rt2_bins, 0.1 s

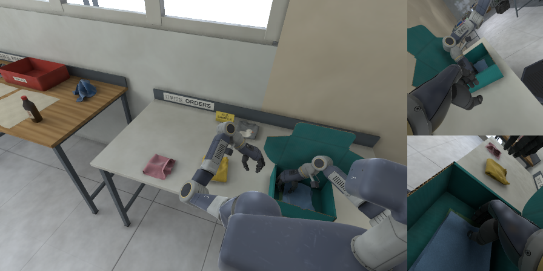R 504 53 34, -7 -9 -99, -2 100 -9, 28, tips 15 25 125, 21 68 125, 4 68 125, -13 69 122, -28 71 110. L 457 237 170, -4 -19 -98, -8 98 -18, 28, tips 15 -26 124, 21 -68 126, 4 -69 125, -12 -69 121, -27 -71 109. Base. Camera -218 264 923, 71 23 -66, 34 -94 4

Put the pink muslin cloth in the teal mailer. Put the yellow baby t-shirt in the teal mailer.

0 128 130 130 133 128 128 182 128 128 128 128 128 128 128 128 128 128 128 128 128 128 128 128 128 128 128 128 128 180 128 128 128 128 128 128 128 128 128 128 128 128 128 128 128 128 128 128
